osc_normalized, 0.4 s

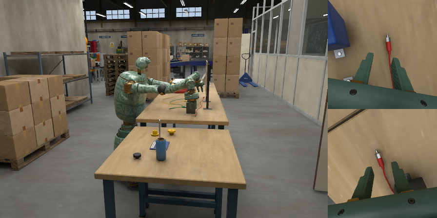R 713 -358 938, 14 -2 -99, -98 13 -14, 34. L 708 443 949, 21 36 -91, 94 -34 8, 34. Base. Camera 926 -2348 1406, -22 95 -23, 97 22 -1

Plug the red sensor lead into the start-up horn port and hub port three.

[0.062, 0.029, -0.028, 0.000, 0.000, 0.000, 0.38, 0.075, 0.004, -0.086, 0.000, 0.000, 0.000, 0.38, 0.000, 0.000, 0.000]
